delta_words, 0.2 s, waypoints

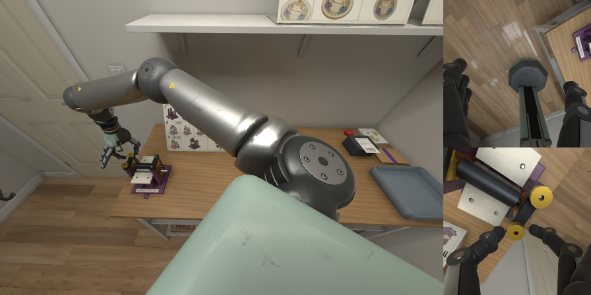R -422 528 429, -3 100 -2, -82 -3 -57, 33, tips 0 -26 145, 23 102 129, 0 24 146, -23 102 129. L -547 331 84, 0 100 0, 59 0 81, 126, tips 0 76 145, 23 -74 147, 0 -74 147, -23 -74 147. Base. Head -54 48. Camera 704, 0 75 67, 100 0 0

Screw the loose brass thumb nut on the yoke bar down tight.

R down 2 away 1 ccw 1 close 9t500504500i500500501m500497500r500501499 L right 0 B500500500
